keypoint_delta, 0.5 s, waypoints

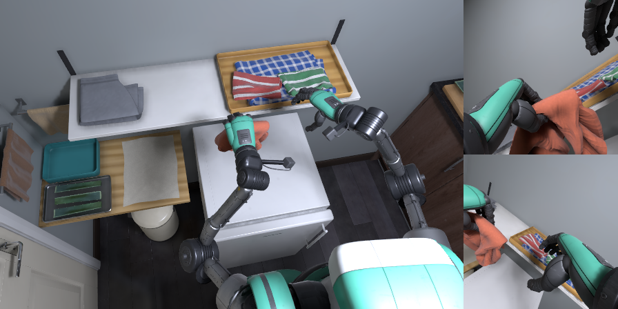R 238 767 546, -31 93 22, -43 -34 84, 72, tips 15 3 124, 21 90 126, 4 90 125, -12 90 122, -27 92 108. L 57 789 526, -13 72 68, 13 70 -71, 3, tips 15 -28 124, 20 -46 124, 4 -46 125, -13 -47 122, -28 -49 109. Base. Camera 1360, 4 88 47, 100 -4 0

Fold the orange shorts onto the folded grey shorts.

R456500503501495462501515479t500500500i500500500m500500500r500500500l500500500 L520520504499498504501504498t502480493i500512494m501505497r500499500l500500500 B500500500
